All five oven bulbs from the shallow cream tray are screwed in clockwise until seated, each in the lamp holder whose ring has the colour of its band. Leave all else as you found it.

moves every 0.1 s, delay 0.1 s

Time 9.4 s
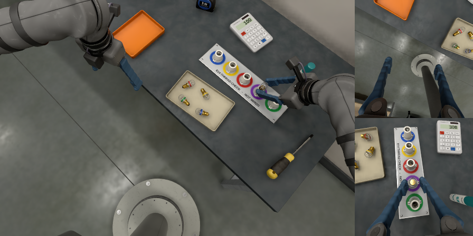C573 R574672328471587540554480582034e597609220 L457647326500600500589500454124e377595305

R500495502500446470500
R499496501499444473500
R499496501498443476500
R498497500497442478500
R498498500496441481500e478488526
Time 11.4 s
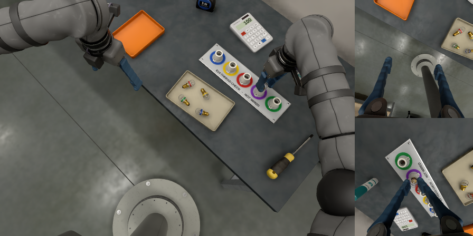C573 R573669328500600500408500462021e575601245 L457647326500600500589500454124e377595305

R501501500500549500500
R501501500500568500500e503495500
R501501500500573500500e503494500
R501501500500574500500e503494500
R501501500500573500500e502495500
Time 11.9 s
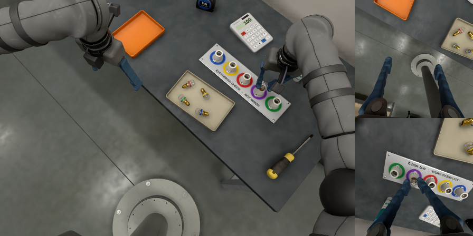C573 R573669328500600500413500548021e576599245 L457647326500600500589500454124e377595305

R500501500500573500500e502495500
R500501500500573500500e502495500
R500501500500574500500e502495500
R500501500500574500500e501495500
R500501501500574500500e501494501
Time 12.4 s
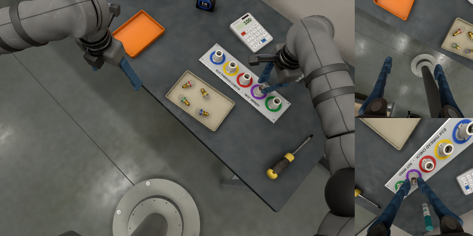C573 R573669328500600500504500600021e577596245 L457647326500600500589500454124e377595305

R500501501500573500500
R500501501500573500500
R500501501500574500500
R500501501500574500500
R500501502500574500500e500492502
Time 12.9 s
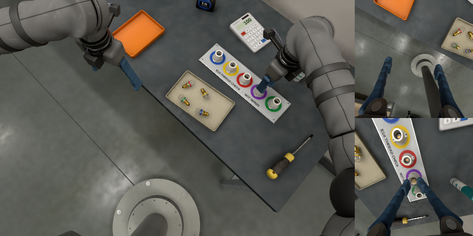C573 R573669328500600500591500540021e577594245 L457647326500600500589500454124e377595305

R501501502500573500500e500491502
R501501502500573500500e500491502
R501501502500574500500e500492502
R501501502500574500500
R501501502500574499500
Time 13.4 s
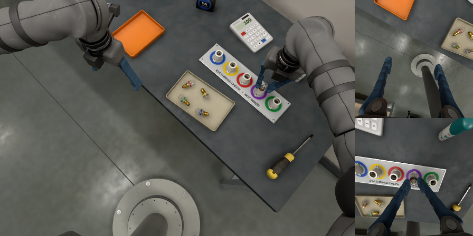C573 R573669328499600500577500436021e577590246 L457647326500600500589500454124e377595305

R502501502500574499500
R502501501500574499500
R502501501501574500500e500490501
R502501501501573499500
R502501501500569499510
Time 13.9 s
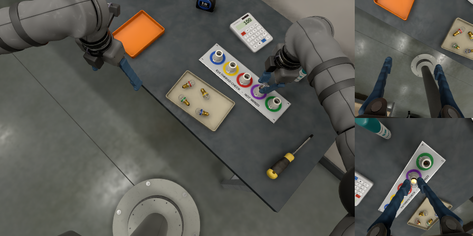C573 R573669328500600500477500403021e577587246 L457647326500600500589500454124e377595305

R502501501500549499500
hold
R502501500501508500500
hold
hold
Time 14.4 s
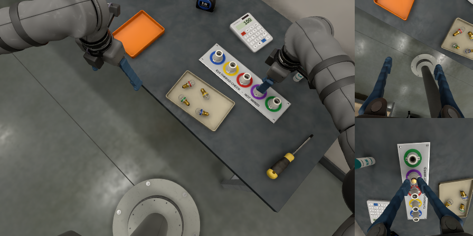C573 R573669328500600500438500422021e577586246 L457647326500600500589500454124e377595305

hold
hold
hold
hold
R499500501500496500500
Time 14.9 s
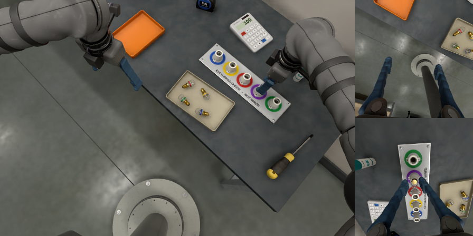C573 R573670328500600500438500422031e577586246 L457647326500600500589500454124e377595305

R499500501500475500500
R499500500500451500500
R500500500500434500500
R500500500500428500500e500506499
R500500500500426499500
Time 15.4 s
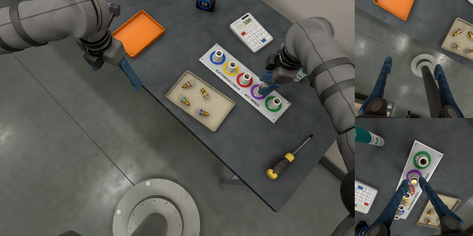C573 R573670328500600500501500400031e577588246 L457647326500600500589500454124e377595305

R500500500500426499500
R501500500500426500500
R501500500500426500500
R500501500500426500500
R500501500500426500500e499506499
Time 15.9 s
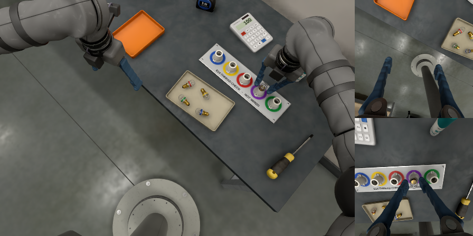C573 R573670328500600500591500457031e577592245 L457647326500600500589500454124e377595305

R500500500500426500500e499504500
R500500500500426500500
R500500500500426500500
R500500500500426499500
R500500500500426499500
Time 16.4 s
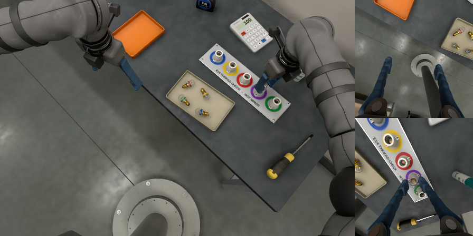C573 R573670328500600500578501563031e576595245 L457647326500600500589500454124e377595305

R499500500500426500500
R500500500500427500500e500504499
R500500500500427500500e500503499
R500500500500426500500e501504499
R500500500500426500500e499505499
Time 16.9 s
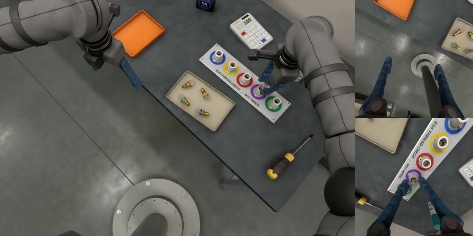C573 R573670328500600500478500598031e576597245 L457647326500600500589500454124e377595305

R500500500500426500500e499506499
R500500500500426500500e500505499
R499500501500426500500e499505499
R500501501500430500487e499505499
R500501500500451500500
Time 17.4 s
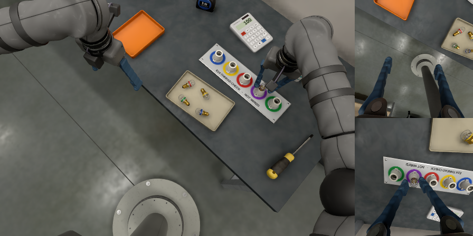C573 R573670328500600500403500524031e575599245 L457647326500600500589500454124e377595305

R501500500500475500500
hold
R501499500500503500500
R501499500500525500500
R501499500500549500500
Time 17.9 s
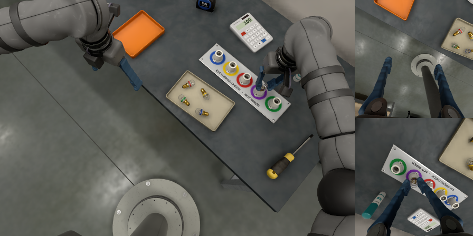C573 R573670328500600500400500510020e575600245 L457647326500600500589500454124e377595305

R501499500500566500500
R501499500500573500500
R500500500500574500500e503493500
R500500500500574500500e503492500
R500500500500574500500e503492500
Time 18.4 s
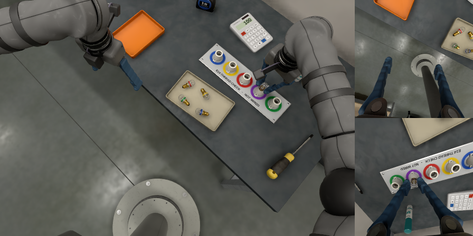C573 R573670328500600500459500591020e576598245 L457647326500600500589500454124e377595305

R500500501500574500500e502493500
R500499501500574500500
R500499501500574500500
R500499501500574500500
R500499501500574499500
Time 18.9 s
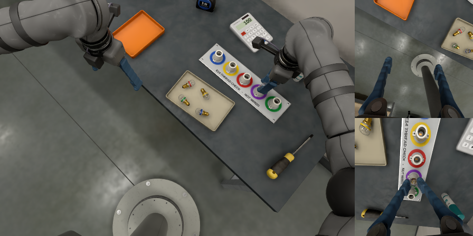C573 R573670328500600500564501577021e577596245 L457647326500600500589500454124e377595305

R500499501500574500500
R500500502500574500500e501491501
R501500502501574500500
R501500502500571500500
R501499502500558500500
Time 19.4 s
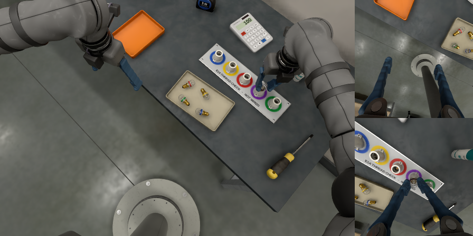C573 R573670328500600500597500477020e577593245 L457647326500600500589500454124e377595305

R501499502500542500500
R501499502500530499500
R501499502501525499500
R501499502501525500500
R502499502501527500500
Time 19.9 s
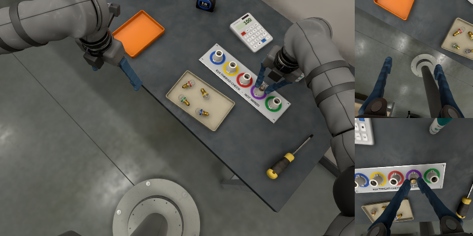C573 R573670328500600500573500432021e577592245 L457647326500600500589500454124e377595305

R502499501500541500500e499492502
R502499501500556500500
R502500501500569500500
R502500501500573499500
R502500501500574499500
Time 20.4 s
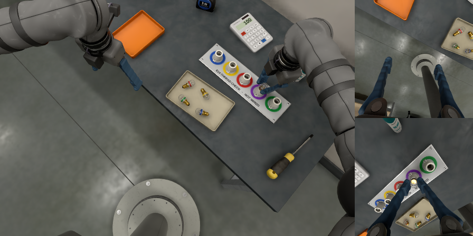C573 R573670328499600500499500400021e577589246 L457647326500600500589500454124e377595305

R502500501500570499510e498489502
R502499501500549500500
R502499501500526500500
hold
hold
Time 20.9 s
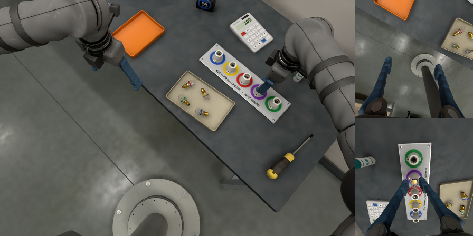C573 R574670328500600500438500422031e576586247 L457647326500600500589500454124e377595305

hold
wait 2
R499500499
R499500499500496500500
R499500499500477500500
R500500500500455500500
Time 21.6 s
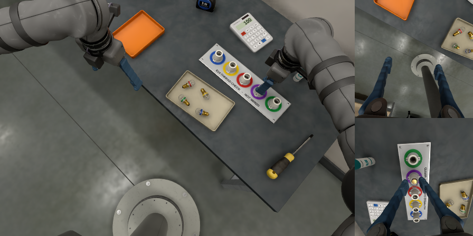C573 R573670328500600500440500420031e577586247 L457647326500600500589500454124e377595305

R500501500500439500500
R500500500500433500500
R500500500500432500500
R500500500500432500500e501506498
R500500500500432500500e501505499
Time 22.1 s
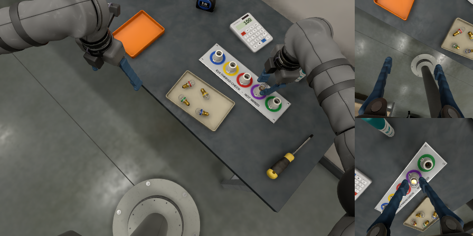C573 R573670328500600500527500404031e577590246 L457647326500600500589500454124e377595305

R500500500500432500500e501505499
R500501500500432500500e500507499
R500500500500432500500e500507499
R501500500500432500500e500507499
R500500500500432500500e500506499
